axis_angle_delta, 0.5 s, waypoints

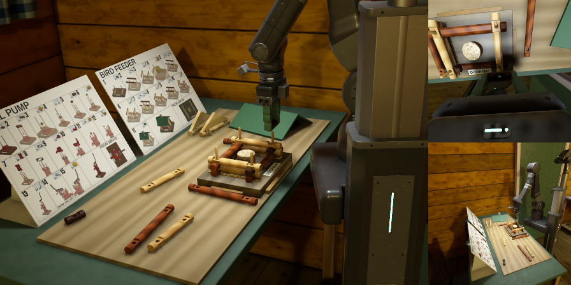R 206 232 145, 1 0 -100, 92 -39 0, 49. Base. Camera -1163 256 669, 92 10 -39, 8 -100 -6

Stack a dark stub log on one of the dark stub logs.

position: 0.1 0.0 -2.3; gripper: 4.6
base: 0.0 0.0 0.0
